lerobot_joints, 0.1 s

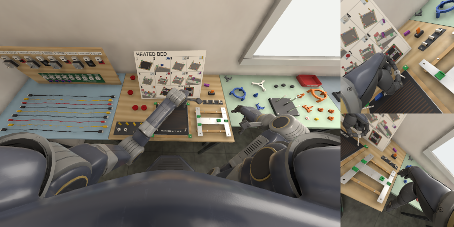R joints 30 -3 18 129 28 -98 -37, 323 -342 151, 0 0 -100, 100 0 0, 96, tips 15 -12 123, 21 106 124, 4 106 125, -13 107 122, -28 104 102. L joints -26 24 -17 81 -5 -67 29, 486 -96 66, -3 -12 -99, -96 28 -1, 5, tips 18 -32 106, 18 -61 108, 7 -44 64, -10 -42 58, -22 -41 52. Torso joints 664. Base. Head 0 63. Camera 96 -1 685, 45 0 -89, 0 -100 0
{"right_j1.pos": 30.3, "right_j2.pos": -3.2, "right_j3.pos": 17.9, "right_j4.pos": 129.3, "right_j5.pos": 27.8, "right_j6.pos": -98.3, "right_j7.pos": -37.0, "right_grip.pos": 100, "right_thumb_x.pos": 14.9, "right_thumb_y.pos": -12.0, "right_thumb_z.pos": 123.1, "right_index_x.pos": 21.1, "right_index_y.pos": 105.6, "right_index_z.pos": 124.2, "right_middle_x.pos": 3.9, "right_middle_y.pos": 106.3, "right_middle_z.pos": 125.3, "right_ring_x.pos": -12.5, "right_ring_y.pos": 106.7, "right_ring_z.pos": 121.6, "right_little_x.pos": -28.1, "right_little_y.pos": 104.4, "right_little_z.pos": 102.2, "left_j1.pos": -25.5, "left_j2.pos": 23.5, "left_j3.pos": -16.6, "left_j4.pos": 80.7, "left_j5.pos": -4.6, "left_j6.pos": -66.9, "left_j7.pos": 29.5, "left_grip.pos": 5, "left_thumb_x.pos": 17.9, "left_thumb_y.pos": -32.4, "left_thumb_z.pos": 106.0, "left_index_x.pos": 18.0, "left_index_y.pos": -60.6, "left_index_z.pos": 107.7, "left_middle_x.pos": 6.8, "left_middle_y.pos": -44.1, "left_middle_z.pos": 64.2, "left_ring_x.pos": -9.7, "left_ring_y.pos": -41.6, "left_ring_z.pos": 57.6, "left_little_x.pos": -21.8, "left_little_y.pos": -41.2, "left_little_z.pos": 51.8, "t1.pos": 663.8, "forward.pos": 0.0, "left.pos": 0.0, "turn_left.pos": 0.0, "pan.pos": -0.1, "tilt.pos": 62.9}

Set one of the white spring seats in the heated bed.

{"right_j1.pos": 30.3, "right_j2.pos": -3.2, "right_j3.pos": 17.9, "right_j4.pos": 129.3, "right_j5.pos": 27.8, "right_j6.pos": -98.3, "right_j7.pos": -37.0, "right_grip.pos": 100, "right_thumb_x.pos": 14.9, "right_thumb_y.pos": -12.0, "right_thumb_z.pos": 123.1, "right_index_x.pos": 21.1, "right_index_y.pos": 105.6, "right_index_z.pos": 124.2, "right_middle_x.pos": 3.9, "right_middle_y.pos": 106.3, "right_middle_z.pos": 125.3, "right_ring_x.pos": -12.6, "right_ring_y.pos": 106.7, "right_ring_z.pos": 121.6, "right_little_x.pos": -28.2, "right_little_y.pos": 104.3, "right_little_z.pos": 102.2, "left_j1.pos": -25.4, "left_j2.pos": 23.3, "left_j3.pos": -16.6, "left_j4.pos": 80.7, "left_j5.pos": -4.6, "left_j6.pos": -66.7, "left_j7.pos": 29.4, "left_grip.pos": 1, "left_thumb_x.pos": 18.1, "left_thumb_y.pos": -34.0, "left_thumb_z.pos": 104.8, "left_index_x.pos": 18.6, "left_index_y.pos": -56.4, "left_index_z.pos": 105.9, "left_middle_x.pos": 6.8, "left_middle_y.pos": -44.2, "left_middle_z.pos": 64.2, "left_ring_x.pos": -9.9, "left_ring_y.pos": -41.0, "left_ring_z.pos": 58.3, "left_little_x.pos": -21.5, "left_little_y.pos": -41.3, "left_little_z.pos": 51.7, "t1.pos": 663.8, "forward.pos": 0.0, "left.pos": 0.0, "turn_left.pos": 0.0, "pan.pos": 0.0, "tilt.pos": 62.8}
